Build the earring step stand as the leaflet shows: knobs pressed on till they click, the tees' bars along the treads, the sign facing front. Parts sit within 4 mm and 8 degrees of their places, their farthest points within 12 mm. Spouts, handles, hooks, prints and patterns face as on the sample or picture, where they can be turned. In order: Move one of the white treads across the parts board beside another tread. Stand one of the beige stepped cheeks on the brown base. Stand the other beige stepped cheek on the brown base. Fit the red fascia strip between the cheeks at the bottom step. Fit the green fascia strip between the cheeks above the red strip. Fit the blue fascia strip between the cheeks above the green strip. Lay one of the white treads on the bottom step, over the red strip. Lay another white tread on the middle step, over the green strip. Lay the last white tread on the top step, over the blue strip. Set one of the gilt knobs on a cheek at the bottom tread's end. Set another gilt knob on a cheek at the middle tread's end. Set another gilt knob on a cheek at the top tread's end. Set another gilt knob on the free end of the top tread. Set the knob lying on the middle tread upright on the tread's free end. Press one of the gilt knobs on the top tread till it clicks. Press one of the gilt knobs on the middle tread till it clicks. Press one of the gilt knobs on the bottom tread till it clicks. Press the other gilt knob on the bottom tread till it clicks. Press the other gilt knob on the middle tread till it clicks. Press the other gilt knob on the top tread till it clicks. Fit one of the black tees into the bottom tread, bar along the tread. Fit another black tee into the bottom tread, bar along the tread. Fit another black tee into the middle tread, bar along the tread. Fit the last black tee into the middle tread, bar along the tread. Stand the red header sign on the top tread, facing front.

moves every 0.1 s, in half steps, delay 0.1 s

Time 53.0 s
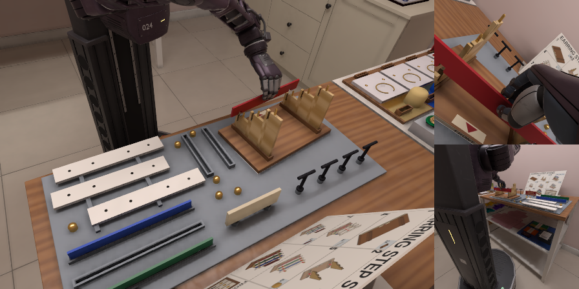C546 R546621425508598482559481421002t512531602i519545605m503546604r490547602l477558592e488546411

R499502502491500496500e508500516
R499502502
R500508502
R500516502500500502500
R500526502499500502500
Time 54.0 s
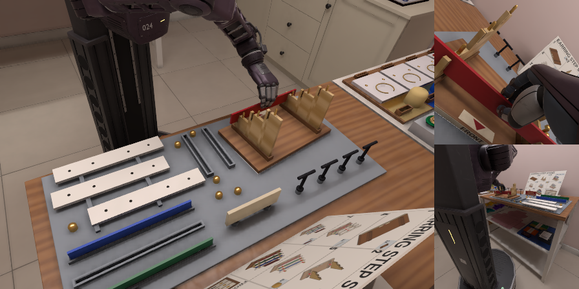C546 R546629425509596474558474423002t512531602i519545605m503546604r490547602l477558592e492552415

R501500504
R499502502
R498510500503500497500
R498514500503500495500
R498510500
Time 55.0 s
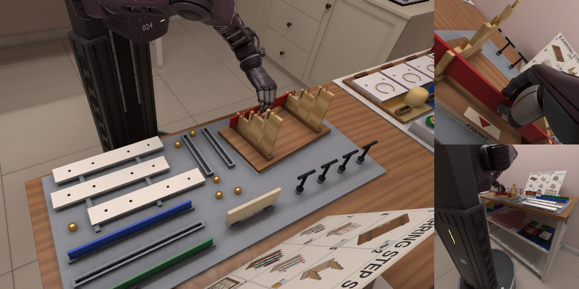C546 R546632425511597476558474422002t512531601i519545605m503546605r490547602l477558592e492554414

R500492502t500501500i500501500m500501500
R500476500t500499500r500501500l500501500
R498454499t500497500i501502500m500502500r500503500l500504500e487462497
R491428490t500496500i500504500m500504500r500505500l500503500e475442492
R486408477r500504500l500499500e461428483
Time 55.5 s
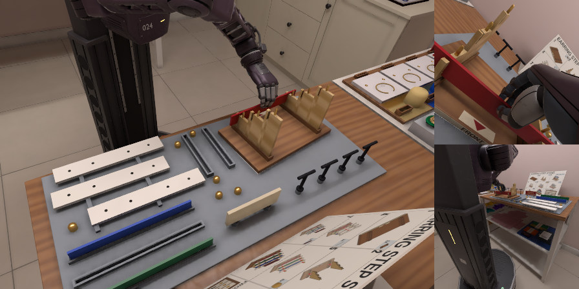C546 R546627425511597476558474422005t512530602i519547605m503547605r490548602l477559592e491550413

R475406457t501498501i500506500m500506500r500506500e447410485
R464414441t501498502i500505500e433410482
R457430426500502502500t501497502i499504500e424434461
R452446415505502503500m501502501e418458444
R449462406507504502500t500498501e413474435
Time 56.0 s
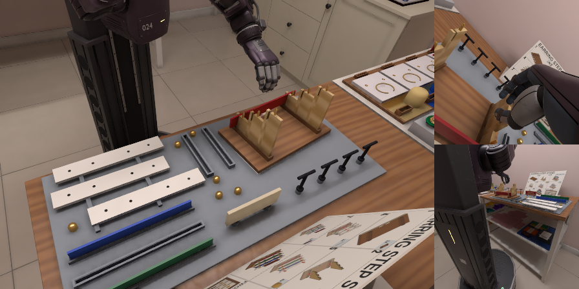C546 R539605412511597476558474422017t512525603i518555605m503554605r490556602l477558592e476530407

R446474402507504504500e412488436
R444484401507504504500e413500440
R444490403507504504500e409518434
R446496402507504502500e409536432
R446502402507504502500e409556432
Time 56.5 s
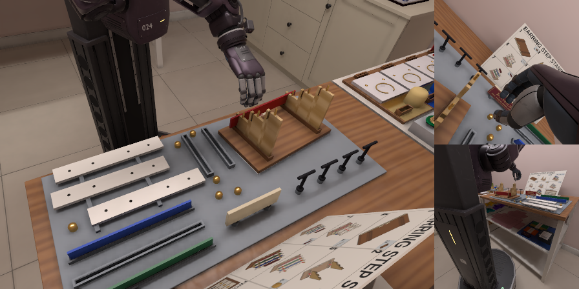C546 R525598386507598483556482419020t512523604i518555605m504556606r490556602l477558592e452528390

R444506403507504502500e411562442
R444508403505504503500e416564453
R447512404505504503500e420564462
R446514402505504503500e431562472
R447516404507502502500e439558480
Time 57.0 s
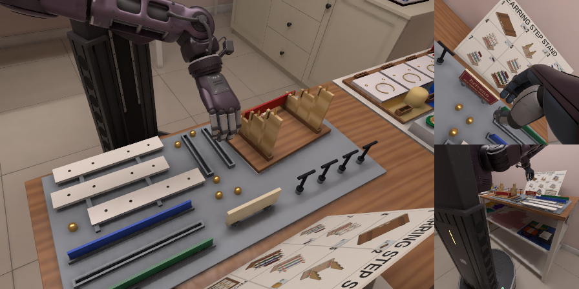C546 R510600360505599490553489416020t512523604i518555605m504556606r490556602l477558592e429544376

R444520403507502502500
R445524405507504502500
R447528406507504504500
R449534406507504504500
R450540409507504502500
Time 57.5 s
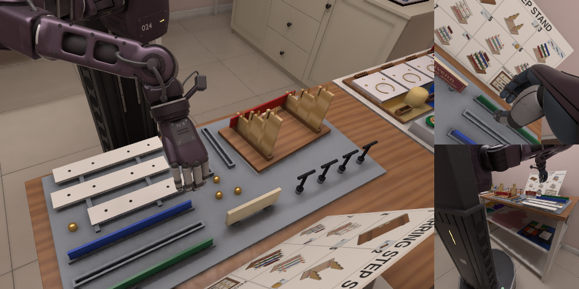C546 R495606334502600497551496414020t512523604i518555605m504556606r490556602l477558592e417555373

R452550415505504503500e505526495
R455558421e511526495
R462572431e517536494
R470584446e523540494
R481586466
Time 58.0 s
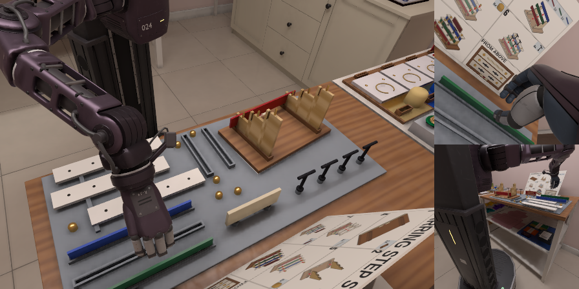C546 R483621311500600501549501413020t512523604i518555605m504556606r490556602l477558592e419563371

R492574485
R498558499
R499542502
R499522502
hold
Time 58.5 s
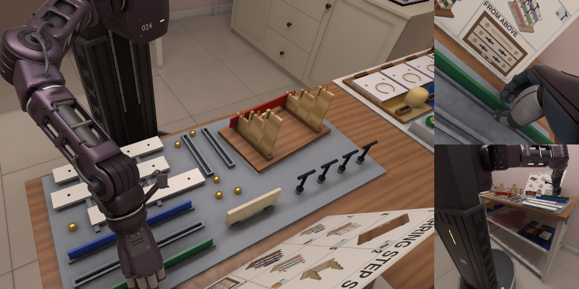C546 R480640306500600501549501413020t512523604i518555605m504556606r490556602l477558592e424572371

R501498504
hold
hold
hold
R501498504
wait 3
Rt501508500i500491500m500491499r500491500
hold
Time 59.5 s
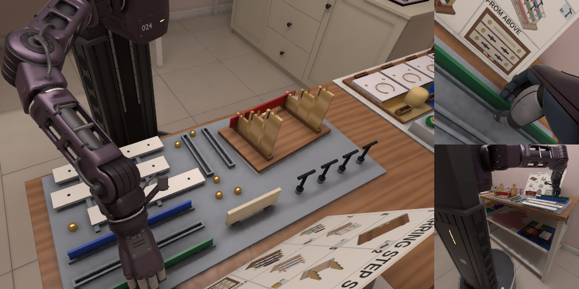C546 R480640306500600501549501413020t512523604i518555605m504556606r490556602l477558592e424572371

Ri500493500
Rm500498500
hold
Rt500503500
Rt499504500
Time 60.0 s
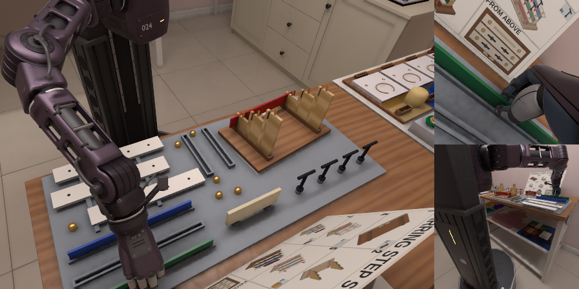C546 R480640306500600501549501413004t513531604i518547605m504547605r490547602l477558592e424572371

Rt499505500
hold
Rt499505499
Rt499504498i500499500m500499500
Rt499504497i500498500m499498500r499499499
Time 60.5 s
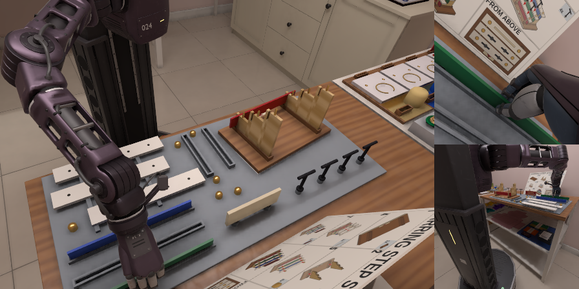C546 R480640306500600501549501413003t512532605i518547605m504548605r490548603l477558592e424572371

R500496502t500503496i500497500m499497500r499499498
R501478504t500503496m500496500r500498498
R502454508i499497499m501496499
R509428520500498498500
R521410534i500500499m500502499r500501501
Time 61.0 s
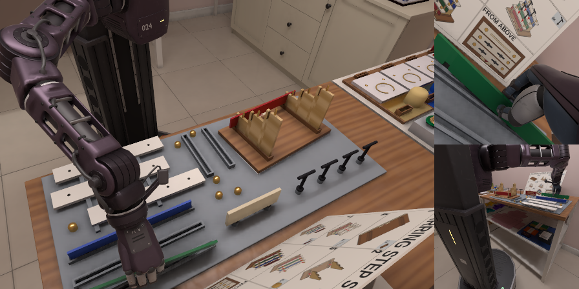C546 R481634307500600501549501413002t512532602i517546606m503545606r489546601l476558592e422570371

R534408553500498500500i501501499m500503499
R544418567m500504498
R551428578500498500500t500502500i501499498
R554436581500496500500t500501501i500497499m500499500
R557442585i500496499
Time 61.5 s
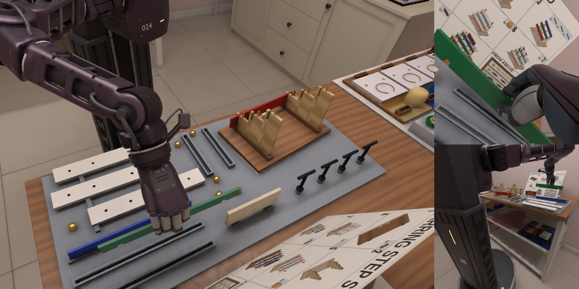C546 R491613323501600500551500414003t512533602i518548604m503549604r489548602l476558592e418561372

R559446588500496502500
R559450588e533466506
R560454590502496500500e535466508
R560456590502496500500e542460512
R560458592500496500500e549458514
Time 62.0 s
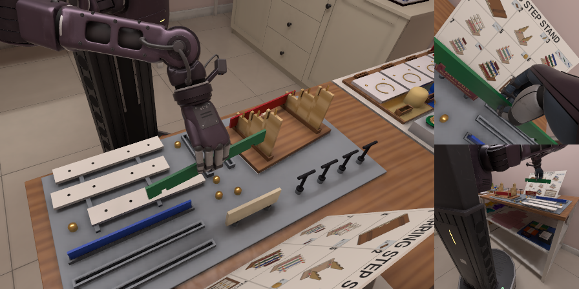C546 R507600346500600500554500416003t512532603i519547605m503548605r489548602l476558592e425552373

R560460592e554460517
R561462594500498500500e559460522
R561464594502496500500e563456529
R561466594e566446541
R561470594500496500500e569452544
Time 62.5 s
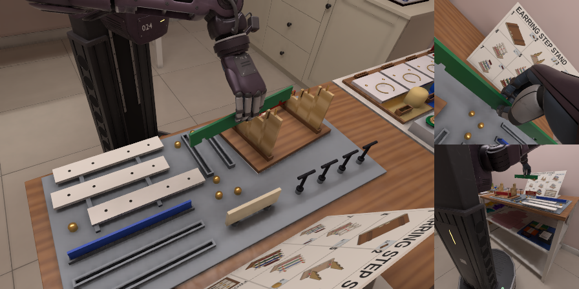C546 R523590370500600501556500417003t512532603i519546605m503548605r489548602l476558592e440541379

R564474597e571454552
R564482597500496500500e572460558
R563490595500496500500e570474557
R564502597500496500500e573490554
R563516595500496500500e573504552
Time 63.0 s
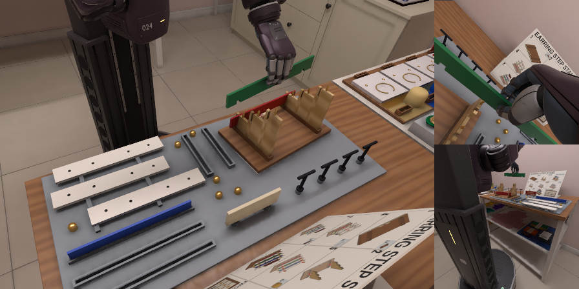C546 R540586394500600500558500419003t512532603i519546605m503548605r489548602l476558592e459530393

R557538589500496498500e570516548
R549560578500496498500e566528541
R537580557e557538529
R523588535500496500500e544550512
R509574518e526548498
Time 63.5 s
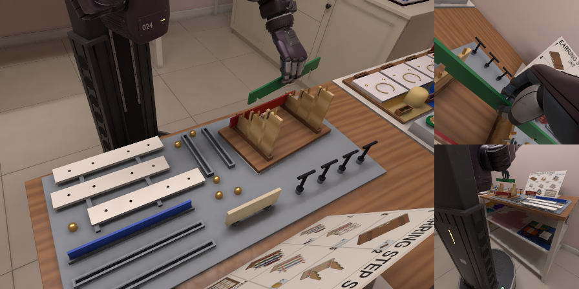C546 R553600414500600500561500421003t512532603i519546605m503548605r489548602l476558592e478535405

R502552508e513532495
R499526502
R499508502
hold
hold
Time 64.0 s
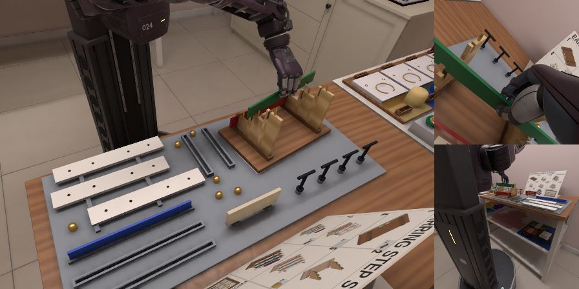C546 R554610415500600500562500421003t512532603i519546605m503548605r489548602l476558592e482542404

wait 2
R499502502497504503500
R499506504495506505500
R499508504493508506500
R499508504493508506500
hold
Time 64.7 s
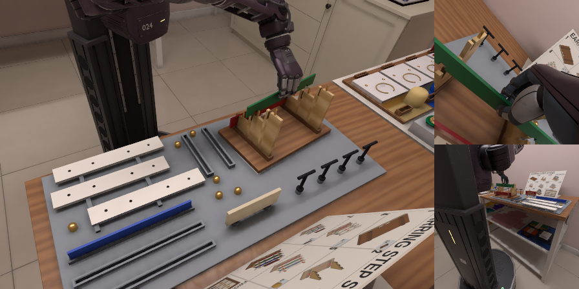C546 R553611415497600497559500419003t512532603i519546605m503548605r489548602l476558592e484543407

R499502502498502500500
R499508502498500500500
R499518502
R500526502497500503500
R500528502497500505500
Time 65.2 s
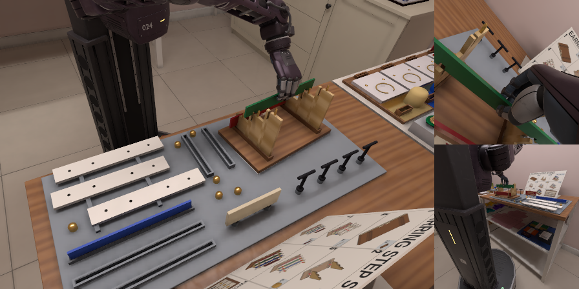C546 R553614415495600495557499418003t512532603i519546605m503548605r489548602l476558592e485545408

R501524504
R499518504
R501510504
R501502504
R501500504
